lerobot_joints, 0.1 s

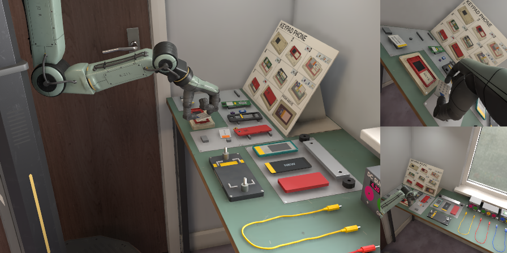R joints 42 -11 116 19 -73 -37, 423 -209 49, -1 -6 -100, 99 -12 0, 25, tips 22 26 129, 23 87 131, 8 53 80, -13 50 72. Torso joints 721. Camera -404 -1189 667, 55 70 -45, 77 -64 -4
{"j1.pos": 42.1, "j2.pos": -11.2, "j3.pos": 116.4, "j4.pos": 18.7, "j5.pos": -73.0, "j6.pos": -36.7, "grip.pos": 22, "thumb_x.pos": 22.1, "thumb_y.pos": 26.0, "thumb_z.pos": 128.7, "index_x.pos": 22.6, "index_y.pos": 86.7, "index_z.pos": 130.7, "middle_x.pos": 7.8, "middle_y.pos": 53.4, "middle_z.pos": 80.0, "ring_x.pos": -13.2, "ring_y.pos": 50.3, "ring_z.pos": 71.5, "t1.pos": 720.6}

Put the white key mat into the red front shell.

{"j1.pos": 37.7, "j2.pos": -12.8, "j3.pos": 117.8, "j4.pos": 10.6, "j5.pos": -69.4, "j6.pos": -23.1, "grip.pos": 8, "thumb_x.pos": 22.0, "thumb_y.pos": 28.8, "thumb_z.pos": 127.7, "index_x.pos": 23.1, "index_y.pos": 82.7, "index_z.pos": 129.6, "middle_x.pos": 7.8, "middle_y.pos": 53.4, "middle_z.pos": 79.9, "ring_x.pos": -13.2, "ring_y.pos": 49.5, "ring_z.pos": 72.2, "t1.pos": 720.6}
